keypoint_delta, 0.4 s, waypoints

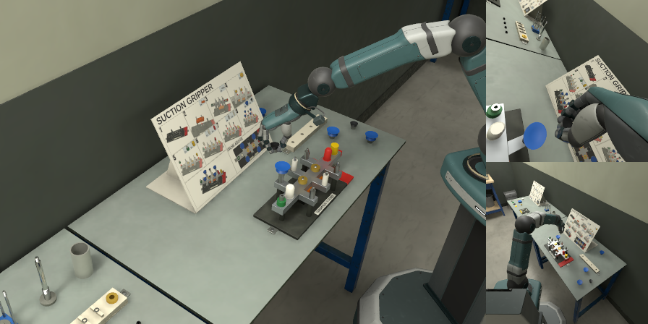R 131 904 1213, 3 100 1, -100 3 4, 8, tips 15 33 124, 24 55 125, 6 58 125. Base. Camera 1906, 3 62 78, 100 -5 0

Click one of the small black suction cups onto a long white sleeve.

R564513526482502504499500505t502517495i498490496m500492497 B500500500
